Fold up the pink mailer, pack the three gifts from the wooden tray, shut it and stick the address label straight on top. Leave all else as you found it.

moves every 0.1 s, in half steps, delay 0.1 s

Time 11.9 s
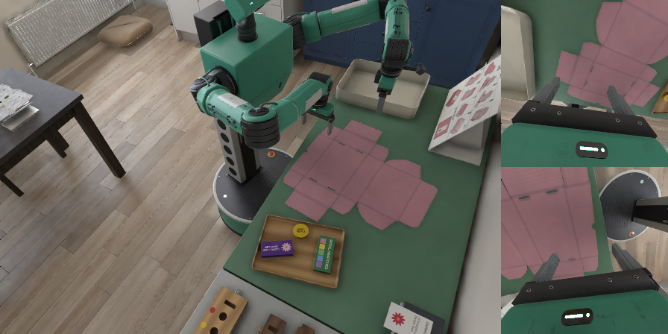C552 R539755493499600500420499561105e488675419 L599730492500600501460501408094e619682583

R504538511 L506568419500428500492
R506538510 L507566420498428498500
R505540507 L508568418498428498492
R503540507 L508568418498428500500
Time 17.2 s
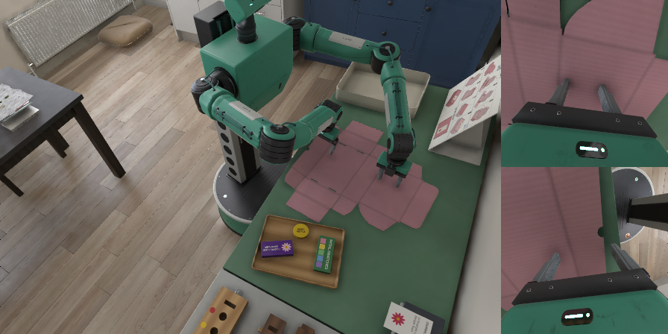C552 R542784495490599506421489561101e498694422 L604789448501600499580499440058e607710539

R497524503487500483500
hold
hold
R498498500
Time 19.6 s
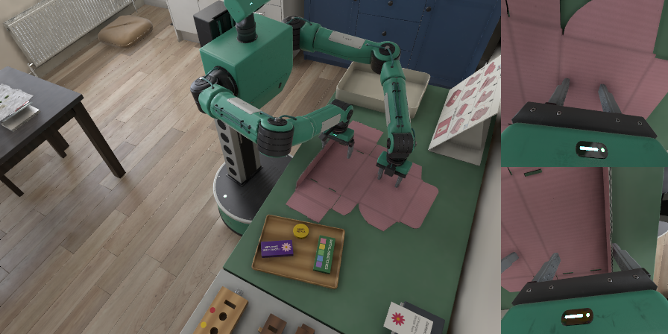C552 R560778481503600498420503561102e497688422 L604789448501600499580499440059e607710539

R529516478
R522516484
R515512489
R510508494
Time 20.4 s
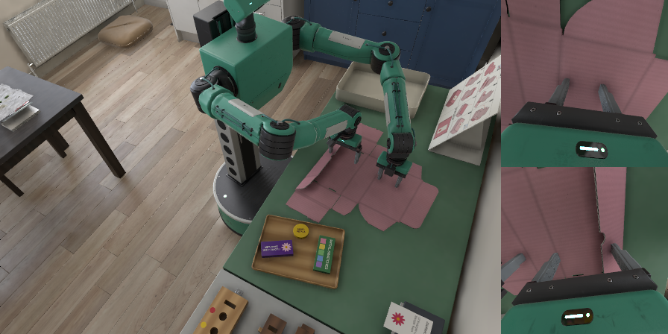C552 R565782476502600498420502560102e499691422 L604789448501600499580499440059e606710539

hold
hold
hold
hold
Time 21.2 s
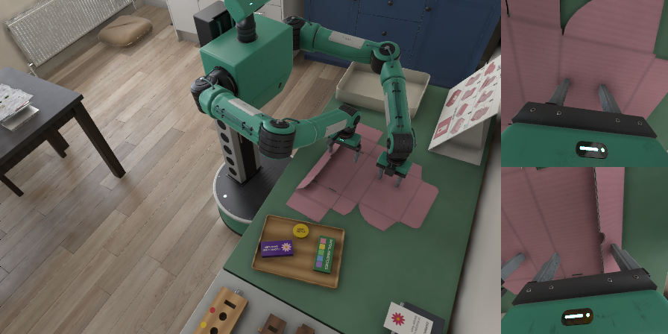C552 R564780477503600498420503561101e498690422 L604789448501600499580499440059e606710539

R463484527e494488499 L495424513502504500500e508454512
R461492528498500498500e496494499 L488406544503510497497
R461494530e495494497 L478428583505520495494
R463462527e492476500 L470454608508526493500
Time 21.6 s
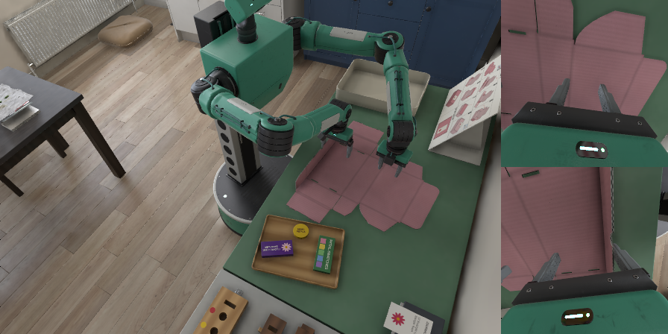C552 R557778482504600497421505561101e497686422 L602776454502600502576500435054e609702543

R463432518500498502489e479458495 L468474618510528494497
R451432489497490503500e457456482 L465480623510528494500
R432458456494480507481e437470468 L463480623510528494497
R420482437494474509500e425482459 L463480619510528494500
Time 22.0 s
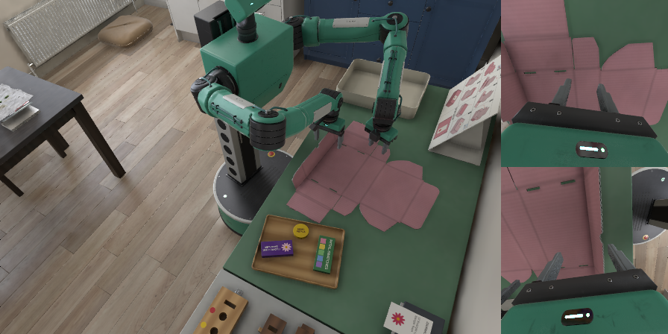C552 R548766483503600496418505556080e492679421 L596770479508600506562500421048e616693561

R417496430494472509489 L462482618511528494500
R416504428492472510500 L456484617509524496500
R415504430492474510489 L446486613509520496500
R415504430492474510500 L431490599507514497500e503488544
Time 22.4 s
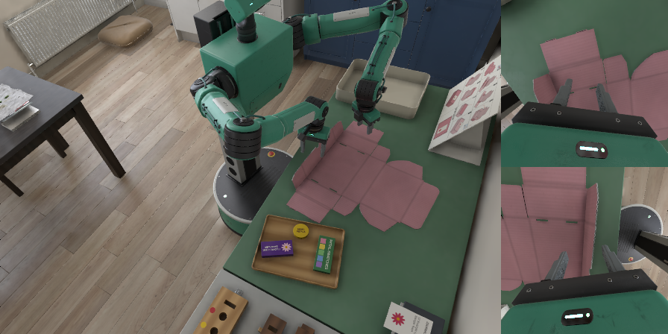C552 R530766468497600491408501539058e475676412 L588767504514599510546502411048e619689578

R417506429492472510490e414498473 L413496587504508499497e500490520
R423514430492474510500e419502478 L407506576502502500497e501500504
R434518438492478508500e430508483 L416516563e502508490
R459514462495486505500 L448514540
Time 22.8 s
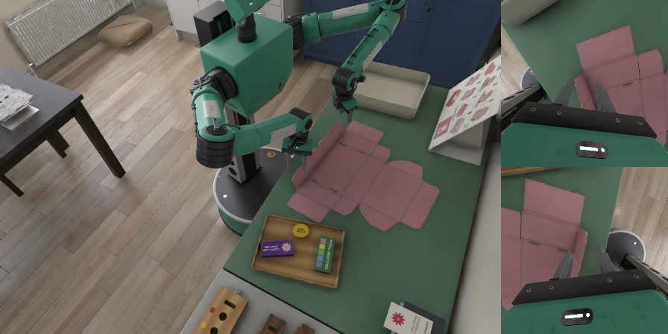C552 R514768454493599484402496520046e456676406 L571767521515598511541503409045e620687584

hold
hold
hold
hold
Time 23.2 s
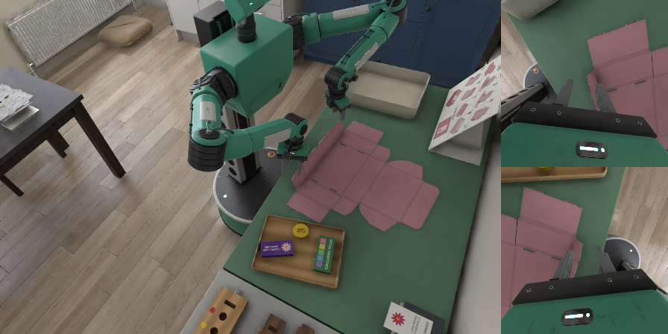C552 R510769450492598483401495516046e450677405 L567768524515598511542504409045e620688583

hold
hold
L498500500
hold
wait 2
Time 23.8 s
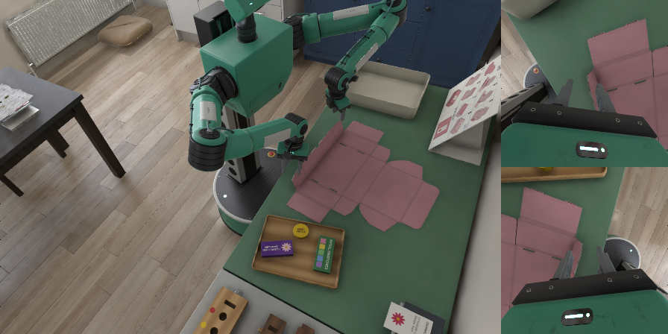C552 R510769451492598483401495516046e451677405 L566768524515598511542504409045e620688583

R504520499495500493500 L502520498495500493500
R509542496489500485500 L508540493491500486500
R511552494487500483500 L510550492487500483500
R514546493487500483470 L510546490487500483471
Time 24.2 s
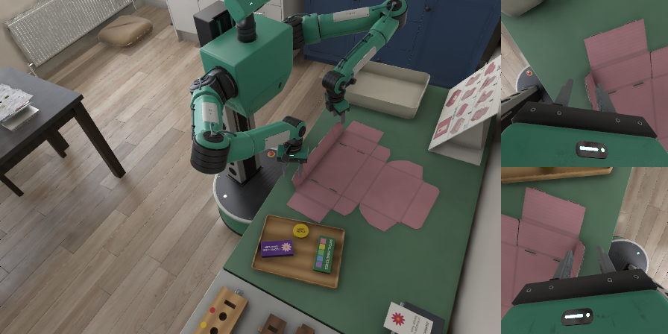C552 R511773450497598479401500516046e452680404 L567773523520598508542499409045e620690581

R516526491 L513524488
R521504488497500495460e512498503 L518502483497500495460
R539492480500500498479 L532492468498500500476
R550496476502494502500 L540496458502506500500e499488496
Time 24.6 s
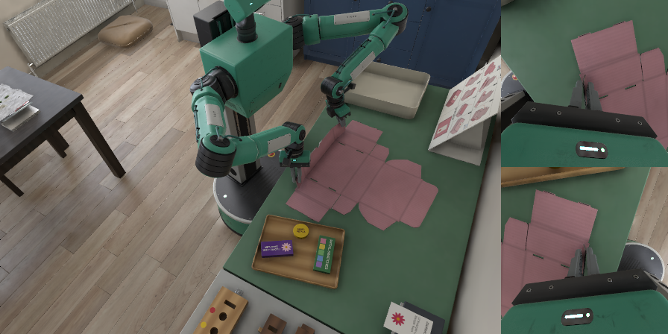C552 R517779448505596474402510516004e455683404 L571778519527596502541490410004e620693578

R552500477500470508500 L539500455507530504500
R547500490502444511500 L524500456509556504500
R542500503500430508500 L509500459508570502500
R539498511497428503500 L501498459504572499500e494488480
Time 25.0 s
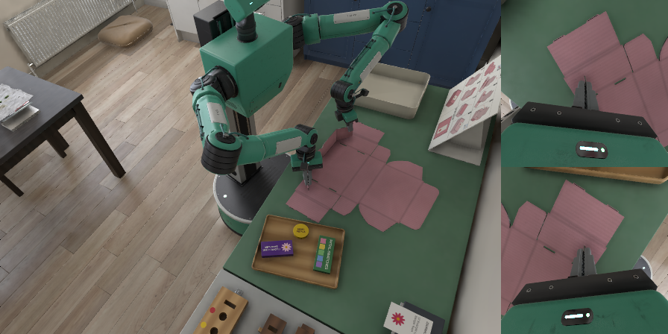C552 R527779444506597477401504490002e459682405 L578778510525597499516495401002e620691578

R535498516496428501500 L495498460503572497500e494486480
R535498520496428501500e521490509 L488498461503572497500e494490480
R531498525496428501500e521488509 L484498462502572498500e496492483
R528498529498428502500e519492508 L482498463502572498500e496492483
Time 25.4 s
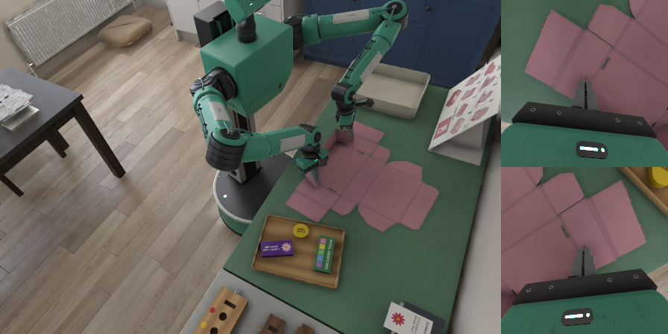C552 R534779446515597480416502446002e463680407 L577778503524597491470498405002e619689575

R524500532498428502500e515496505 L476498468502572498500e495494485
R519500533498428502500e513496505 L472498471500572498500e495494485
R513500536496428501500e513496505 L468498477500572498500e495492487
R508500537498428502500e511496506 L465498480500572498500e495494487
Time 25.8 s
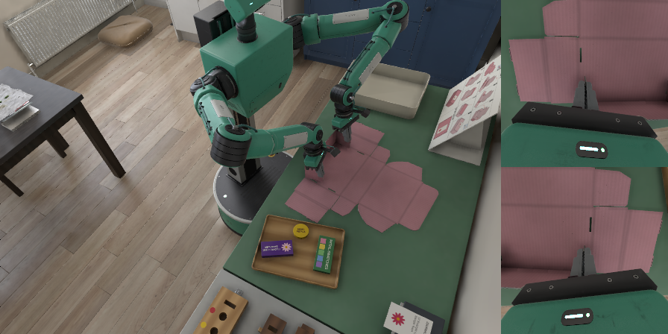C552 R540779453523597489461499408002e466678408 L572778495517597480421501438002e618687571

R504500540498426502500e511496506 L462500486502572498500e497494487
R500500539498426502500e509496504 L461500489502572498500e496494489
R493500539498426502500e509496504 L460500495502574498500e496494491
R487500538498426502500e507496504 L459500501500574498500e495494495
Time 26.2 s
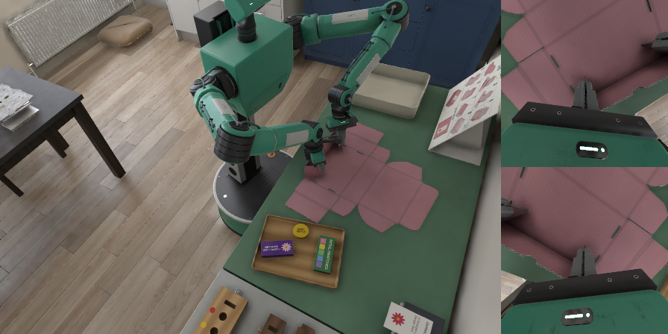C552 R541779462525597499513496401002e469677409 L564778491507597476401504486002e616685568

R482502537497426503500 L459500507500574498500e497494495
R481502533499432504500 L462500512502570498500e500494498
R484500519500456502500 L477500511502544500500e500498500
R490500506
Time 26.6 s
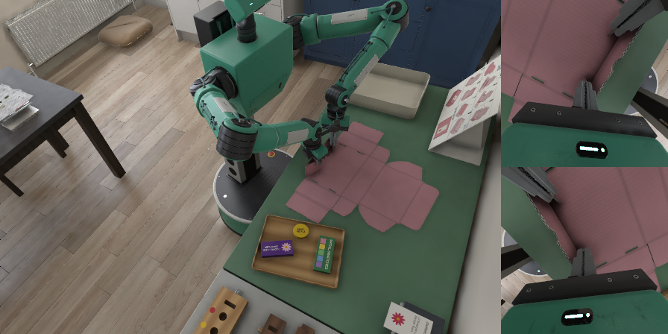C552 R539779469521597509558495419002e471675411 L556778492497597477406505535002e615683565

hold
hold
hold
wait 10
R496500499500500500500 L503498503498498502500
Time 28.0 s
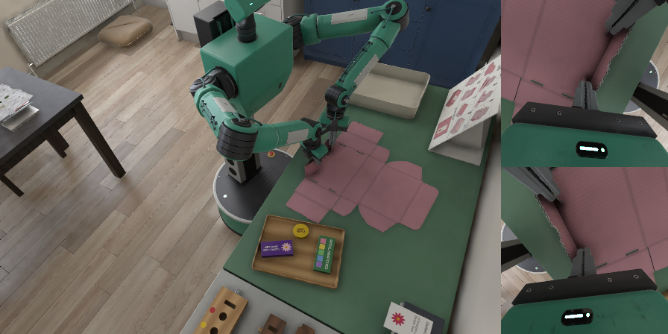C552 R539779469521597509560495420002e471675411 L555778492496597478407505537002e615683565

R503498488502522500500 L516498501498476502500
R508498475502548498500 L529496498498450502500
R510498465502564498500 L539498498498434502500
R506498462502566498500 L538498502498434502500e505506513
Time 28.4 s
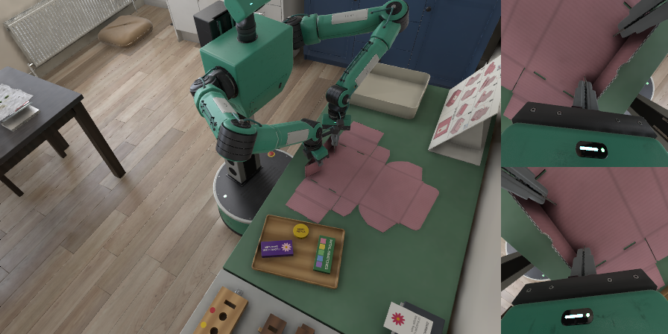C552 R540779466523597505540495409002e471676410 L559778491501597476401505515002e616684566

R502498462502566498500 L538498506498436502500e505504513
R498498463502566498500 L536498512498434502500e505506515
R496498462502566498500 L535498516500434502500
R492498463502566498500e491504496 L533498519500434502500
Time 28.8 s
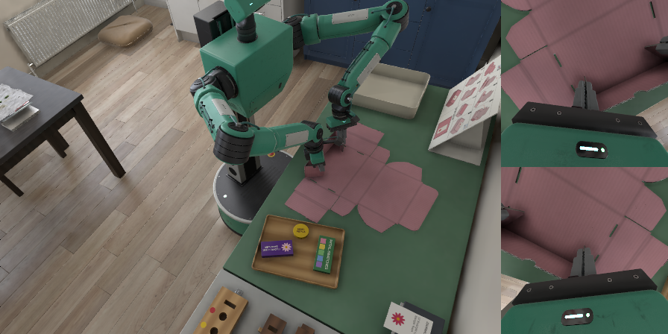C552 R541779459524597496494497400002e469677409 L567778492511597477405503468002e617685568

R490498463500566498500 L530498521498434502500
R487498466500560498528 L528498523498440502528
R490498479500538498500 L517498516500462502500
hold
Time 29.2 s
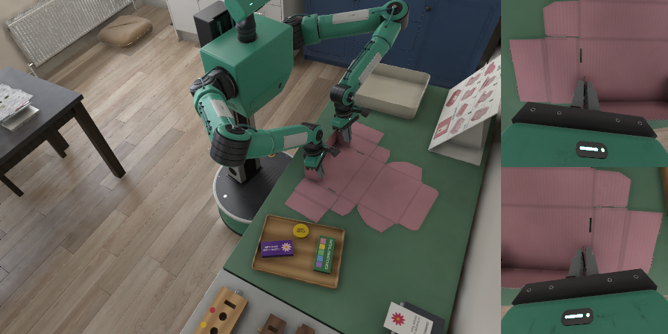C552 R539779452522597487452499413019e466678408 L573777496519596481428501431016e618687571

R498500502500502500500 L500498502500498500500
R500490502500500500503 L500490500500500500503
R500448498 L504448501e497468516
R503410486503502503523 L515412499501498504523e495448534
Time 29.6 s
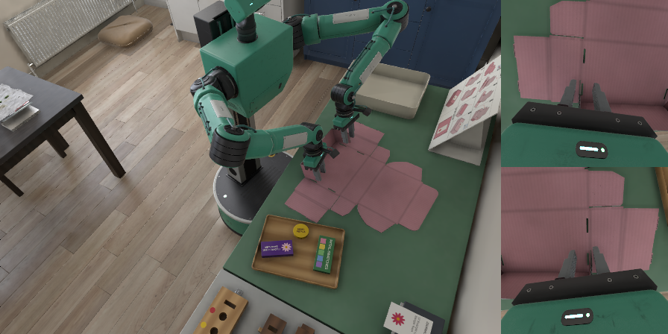C552 R539777451522597487449499414033e466678408 L574776496519597482430501429033e618687572

R519432451512508511500 L550434495507492514500
R541484415520512521525 L592484483513488523525
R556520394523514524500 L620518475516486528500
R559532398522512521523 L617532471514488528523
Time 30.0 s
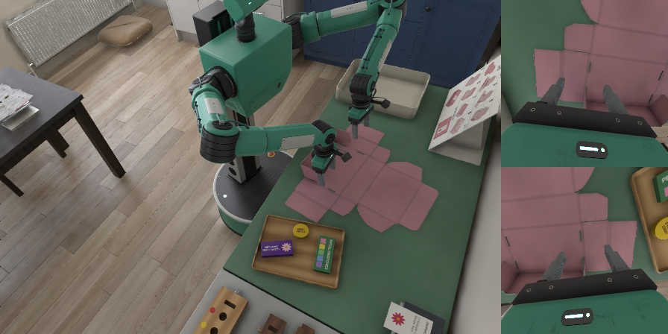C552 R545767439512599496444503417079e460674408 L587766494508599490435497424079e618682580

R560554425513508513500e557558502 L588554462508492518500e506546473
R559574458505504505500e570558509 L559574458503496507500e499546449
R537556482e549542509 L527556469
R513522495e521518505
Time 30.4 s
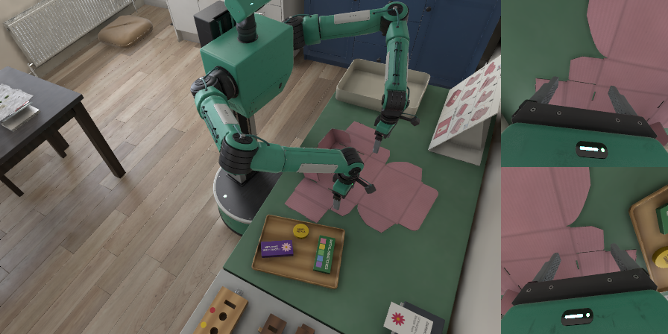C552 R558780424502600505439505421100e471686408 L605778485496600496439494421100e620692577

L496498501
hold
hold
hold
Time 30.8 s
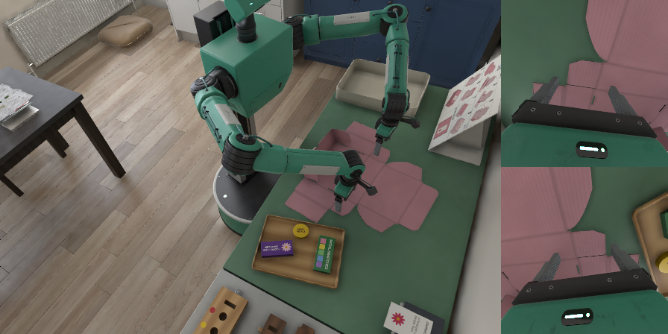C552 R558780424503600504439505421100e473687408 L605779485497600495439494421100e619693575

L500500500
L500500500
R500498502
hold
hold
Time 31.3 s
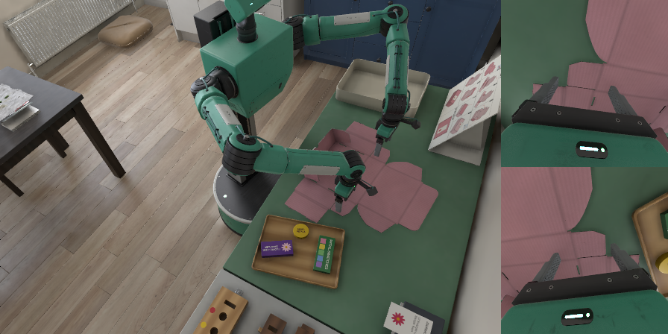C552 R559780424503600504439505421100e473687408 L605780485497600495439494421100e619693575

hold
R492526500502502500500 L495524497502502500500
R486552499502504500500 L492550492502504500500
R488554499 L493554494
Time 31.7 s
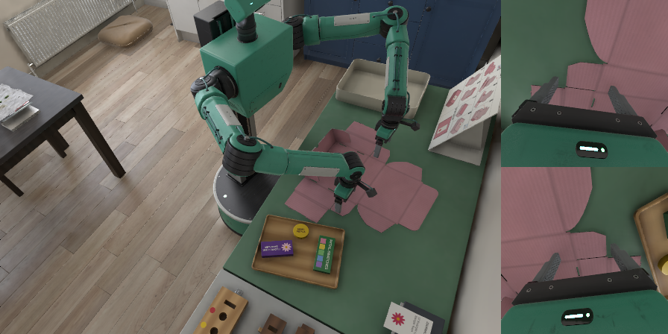C552 R558784424503600505439505421100e473689408 L605783484497600496438495421100e619694574

R498536502 L495538497
R504516509500500498500 L493518496498500502500
R509512514503500497500 L490504490
R511510517 L487504487
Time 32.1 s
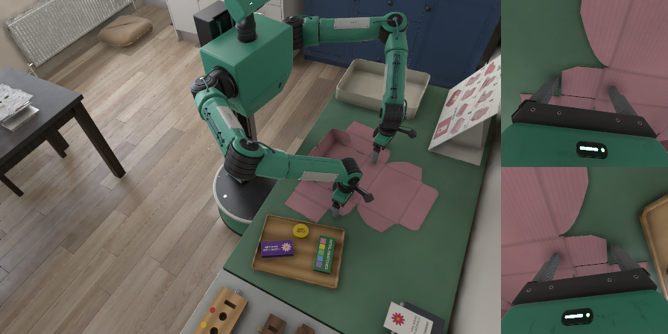C552 R557790424503600503438504422102e474693408 L604789483497600496438495422101e619699571

R510508519502500498500 L488502487500500500500
R510500519499498504500 L492494492505500495500
R507492516494498507500 L495486495510500492500
R505488513488498510500e536480520 L493480494512500490500e486478460
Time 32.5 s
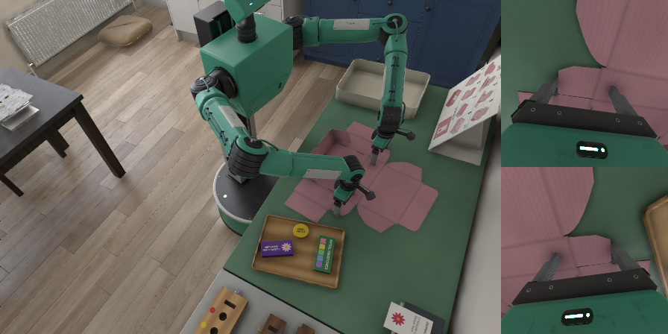C552 R558790425501600501437501422101e477692409 L603789482499600499438499422101e618699568

R505484513485498511500 L490478492515500489500
R507480516490498508500 L488476489510502492500
R508474518 L486474489503502497500
R512472521500498500500 L485470484
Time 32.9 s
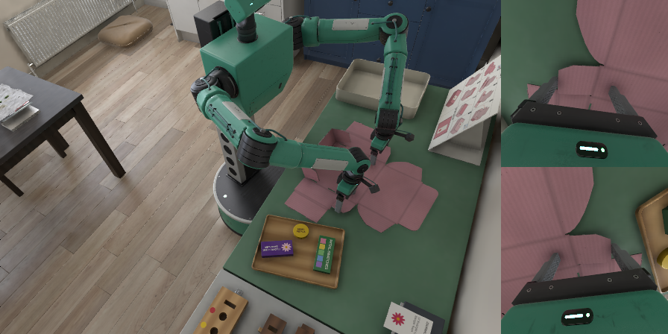C552 R559787426492599491438488423102e483687413 L603786481508599510438513422102e616694560

R515470524 L483470482498500502500
R517472526 L482472480
R515478524505500497500 L483478482
R501492506508500493500 L496490499493500505500
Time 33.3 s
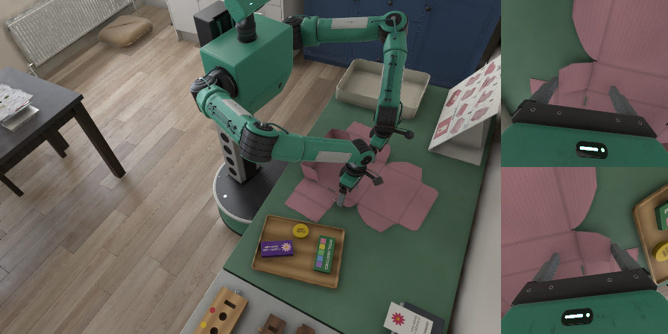C552 R561780428491599489438486423102e485684415 L600779478509599511439514422101e615691558

R485506486512498490500 L512506519488500508500
R475522474515498489500 L523520534488500510500e519516553
R473528472512500490500 L523528534488500510500
R480538481512500490500e468534479 L516536522487500512500
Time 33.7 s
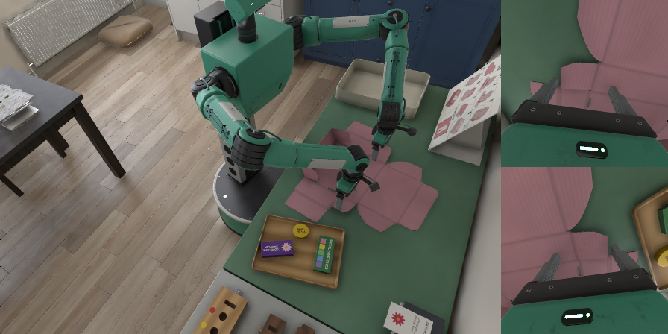C552 R558783425497600496438495422100e479686411 L603781482504600505438506422100e617692564

R490542490513500488500e479532485 L508542512485500511500
R497530497510502492500e490524492 L501528504
Re498512498 L498510502
hold
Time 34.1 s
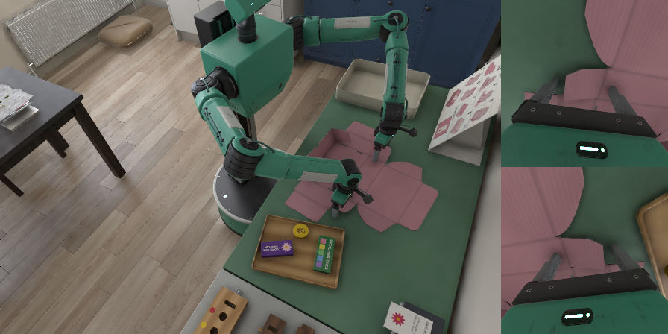C552 R556790423502600504437505422100e473691408 L605788484498600497438496422100e619698572

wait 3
L498496502
R497498503
hold
L500498502500500502500
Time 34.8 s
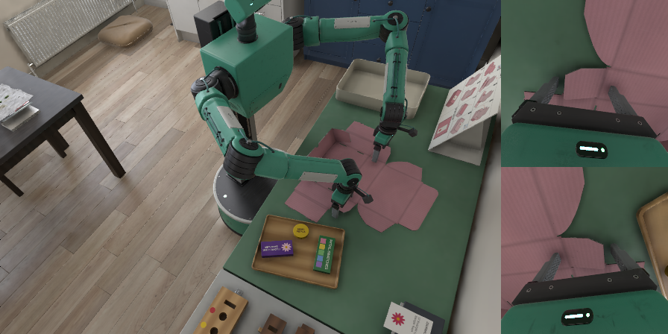C552 R556790423503600504437505422100e473691408 L605788484498600497438496422100e619698572

hold
hold
R511496515 L488498487
R521494527496498501500 L481498475500502498500
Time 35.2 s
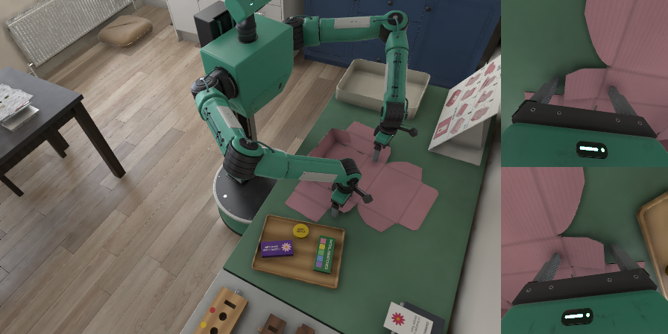C552 R556790423503600504437505422100e473691408 L605788484497600497438496422100e619698572

R519490527488498510500 L482492480510502490500
R511480517480500514500 L488482487518500483500
R515462524490500508500 L482462480510500492500
R522452531505498495474 L475452472493500505474e494480489
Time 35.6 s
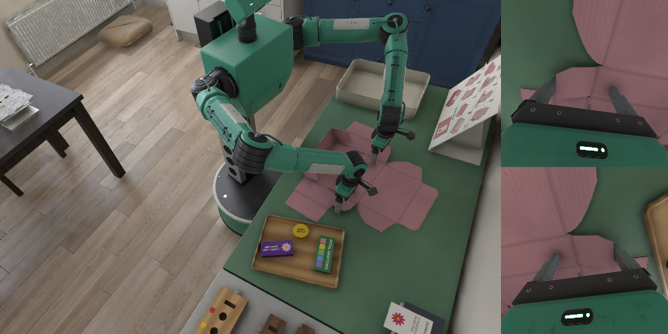C552 R559787427496600496437494422101e481688412 L602786481503600504438505422101e617696564

R522452531525498479500 L475450472475500519500
R517456526537500469460 L478456477463500529462
R512474519539500470476 L482476482461500530500
R516490522535500473490 L482492480465500527495
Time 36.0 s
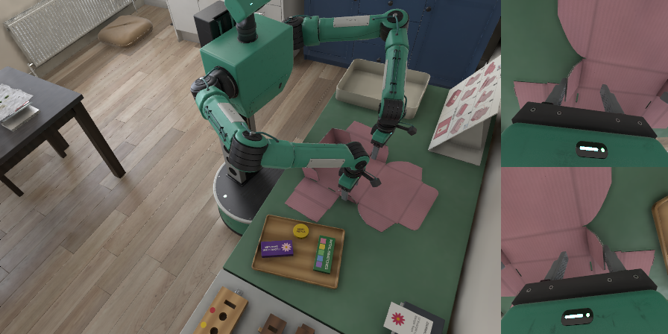C552 R563779432505600505438507422069e475688409 L598778476496600495438493422065e618694569

R521502527527500479500 L479502475473500521500
R526506532520500484500 L474504468478500516500
R525516534515500487500 L472514467483500513500e500532492
R520526531513502488500 L475528472487500512500e499530485
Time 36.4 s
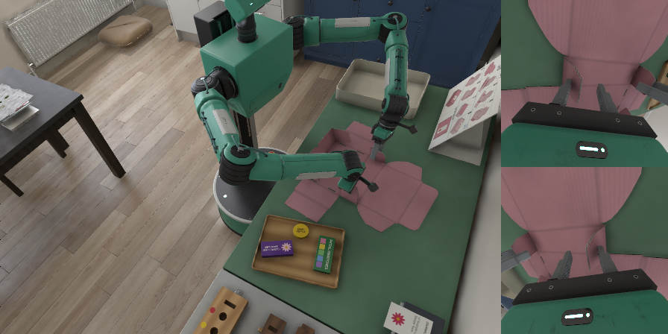C552 R568777438523593529442537427051e469697405 L594776470477593471442463428050e620702576

R515534524510500492500e512534503 L482536480490500508500
R511536517508500493500 L487536487492500507500
R506522510505500495500 L493520494
hold
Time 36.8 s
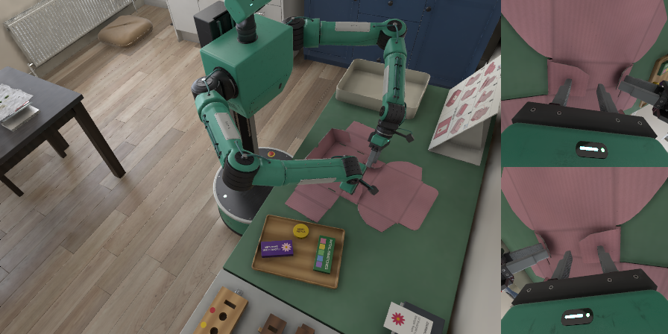C552 R572784442529589535445546430051e470703405 L590783465471589464444454431050e620708574

hold
hold
hold
L498500502498500500500
